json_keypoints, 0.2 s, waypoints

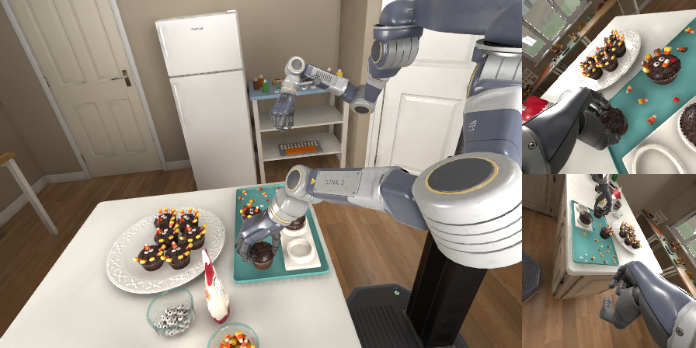R 389 -348 148, 0 0 -100, 58 81 0, 9, tips 17 30 106, 18 64 107, 6 44 74, -10 40 66, -21 39 60. L 520 145 51, 0 0 -100, -98 18 0, 41, tips 15 -18 125, 21 -73 126, 4 -75 125, -13 -69 122, -28 -71 109. Base. Camera 495 651 575, 1 -86 -52, -99 5 -10
{"right": {"points": [389.2, -347.6, 268.1, 380.7, -359.3, 148.1, 397.3, -336.0, 148.1], "thumb": [17.4, 30.1, 106.2], "index": [17.8, 63.8, 107.3], "middle": [6.3, 43.6, 74.3], "ring": [-9.6, 40.5, 66.1], "little": [-21.3, 39.2, 59.8]}, "left": {"points": [519.9, 145.7, 170.6, 490.2, 150.5, 50.5, 549.9, 139.7, 50.6], "thumb": [15.0, -18.3, 124.6], "index": [20.6, -73.2, 125.5], "middle": [3.9, -74.7, 125.1], "ring": [-12.9, -69.2, 122.1], "little": [-27.9, -70.6, 109.1]}, "base": [0.0, 0.0, 0.000]}

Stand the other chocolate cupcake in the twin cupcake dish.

{"right": {"points": [388.8, -347.5, 268.4, 380.2, -359.2, 148.4, 397.1, -335.8, 148.4], "index": [17.2, 63.7, 107.5], "middle": [6.3, 43.6, 74.7], "ring": [-9.7, 40.6, 65.1], "little": [-21.2, 38.3, 59.6]}, "left": {"points": [501.2, 142.1, 200.0, 473.8, 147.0, 80.0, 527.9, 136.3, 79.9], "thumb": [15.0, -21.5, 124.5], "index": [20.4, -70.6, 125.2], "middle": [4.0, -73.1, 124.9], "ring": [-12.0, -67.4, 122.0], "little": [-28.0, -70.6, 109.0]}, "base": [-0.2, 0.3, 0.000]}
